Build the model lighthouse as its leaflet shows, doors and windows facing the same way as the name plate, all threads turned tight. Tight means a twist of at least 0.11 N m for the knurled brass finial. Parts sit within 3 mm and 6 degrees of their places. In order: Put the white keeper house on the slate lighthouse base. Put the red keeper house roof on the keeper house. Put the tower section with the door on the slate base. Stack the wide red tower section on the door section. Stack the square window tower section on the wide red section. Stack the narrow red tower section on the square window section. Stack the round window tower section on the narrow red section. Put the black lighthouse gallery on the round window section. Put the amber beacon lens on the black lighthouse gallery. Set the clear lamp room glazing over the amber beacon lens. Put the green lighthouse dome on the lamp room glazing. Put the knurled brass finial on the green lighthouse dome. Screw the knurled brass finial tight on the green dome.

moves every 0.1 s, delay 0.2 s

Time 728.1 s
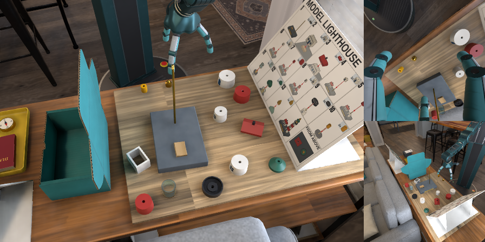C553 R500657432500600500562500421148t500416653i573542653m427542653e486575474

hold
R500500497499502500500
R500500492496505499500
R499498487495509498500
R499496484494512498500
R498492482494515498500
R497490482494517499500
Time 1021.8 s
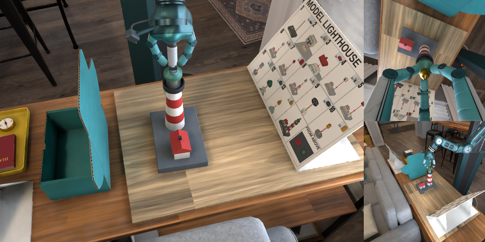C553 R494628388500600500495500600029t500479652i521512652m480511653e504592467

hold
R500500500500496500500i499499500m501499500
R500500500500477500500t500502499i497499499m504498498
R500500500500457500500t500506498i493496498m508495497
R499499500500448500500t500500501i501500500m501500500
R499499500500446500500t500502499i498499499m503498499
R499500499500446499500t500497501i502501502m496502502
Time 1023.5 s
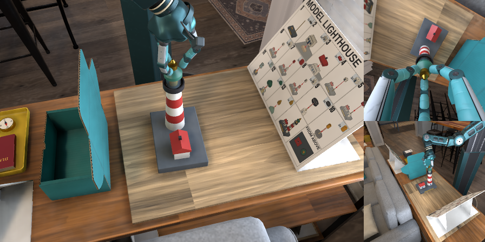C553 R494628388500600500401500489027t500478652i519511653m481511652e495574449

R500501500500501500500t500505500i496498500m504498500
Rt500500499i501500500m504497500
R500500500500504500500t500504499i495497498m504497498
R500500500500521500500t500509495i488493493m511493493
R500500500500539500500t500511495i485491492m513492492
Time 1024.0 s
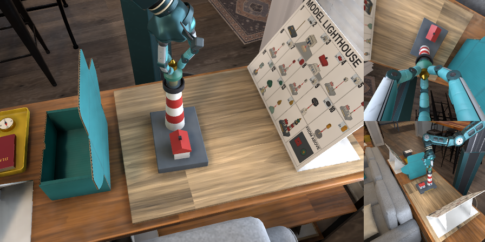C553 R494628388500600500400500491018t500483653i515509653m484509653e494575450

R500500501500548500500i487492492
R500500501500551500500t500511495i486492492m515491492
R500500501500551500500t500512494i484491490m517490490
R501499501500551501500t500514493i482490489m519489488
R501499501500551501500
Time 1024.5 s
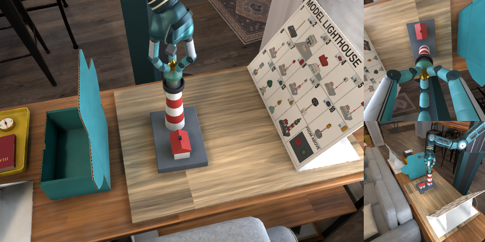C553 R494628387500600500417500556015t500484652i513508652m485509652e497585459

R501499501499548500500
R501499500499534500500
R502499500500518501500
R502499500500508501500
R501499500500504500500
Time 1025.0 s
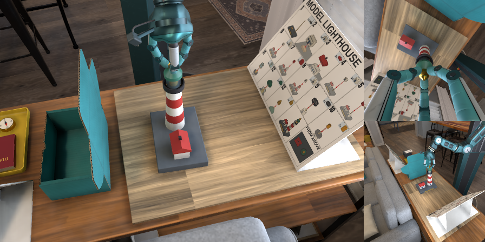C553 R494628388501600500487500599015t500485652i513508652m485508652e503592467

hold
hold
Rt500495500i501500499m499500499
Rt500493500i504502500m496502500
Rt500494499m496502499
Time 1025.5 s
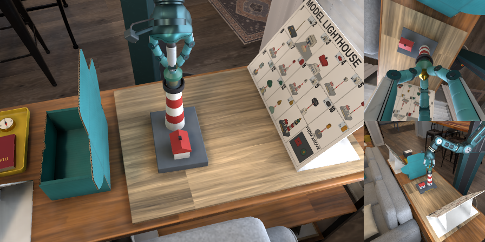C553 R494628388500600500495500600015t500484652i513508652m485508652e504592467

Ri504502499m496502499
Rt500501500i504502499m496502500
Rt500502501i503502500m498501501
Rt500501501i502501501
R500500500m500500501
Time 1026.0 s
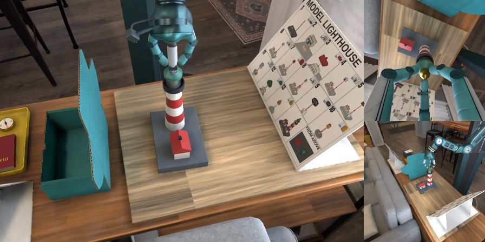C553 R494628388500600500495500600027t500479651i519511651m480511651e504592467

Rt500499501
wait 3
R500500501500477500500i499499501m502499500
R500500501500455500500t500503499i498499499m503498499
R499500499500447500500t500500499i498499500m502499500
R499500499500446500500t500499500
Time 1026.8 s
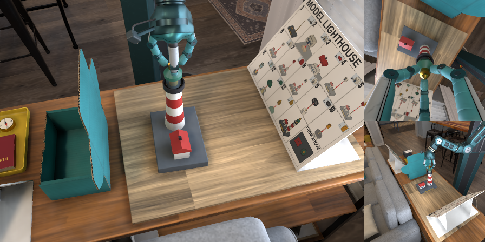C553 R495628388500600500482500598028t500479653i520512652m480512652e503591467

R499499499500446499500i500500501
R500499500500446499500
R500499500500446499500
R500499500500450499500
R500499500500469499500
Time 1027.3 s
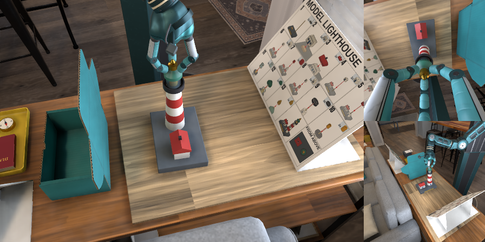C553 R494628388499600500407499537026t500478653i519511653m482511652e496582457

R501500500500489500500
R500500500
R500500500500500500500
hold
hold
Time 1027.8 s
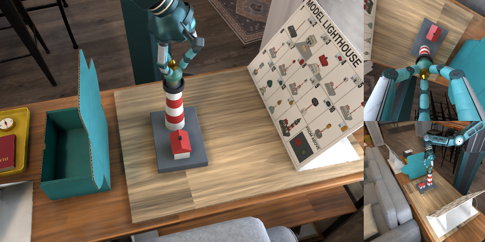C553 R494628388500600500401500490026t500478653i519511653m482511652e494574450

Rt500503500i497498500m502499500
R500500500500501500500t500505500i495497500m504498500
Rt500505500
R500500501500501500500t500505500i495497500m504498500
Ri499499500m500500499
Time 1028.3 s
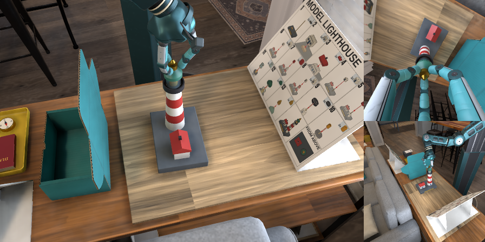C553 R494628388500600500400500490020t500482653i516509653m484509652e494574449

R500500500500504500500t500506497i492495495m507496496
R500500500500521501500t500510495i486492492m513493493
R499500500500539501500t500510494i485492491m514492492
R500499501500548500500i487493493m514492493
R501499501500551500500t500512494i486492492m515491492
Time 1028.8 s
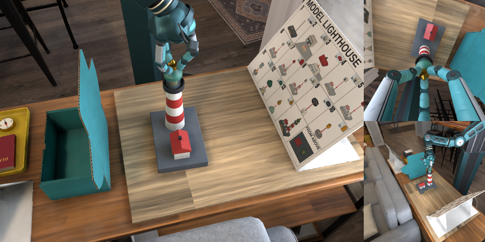C553 R494628387499600500401499512016t500484652i513508652m485509652e495577452

R501500500500551500500t500514493i484491491m516491491
R500500500500551500500t500515493i481489489m517490490
R501500501500552500500i482490489m519489489
R501499501499549501500t500513493m519489489
R502499501499534501500
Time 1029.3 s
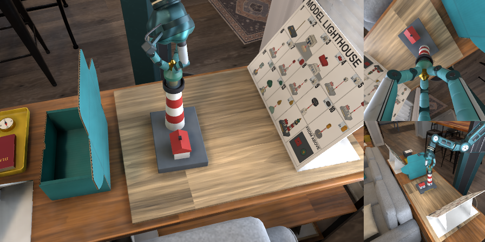C553 R494628387500600501452500588015t500485652i513507652m485509652e500588463

R502500500499518501500
R501500499500508501500
R501500499501504500500
hold
hold
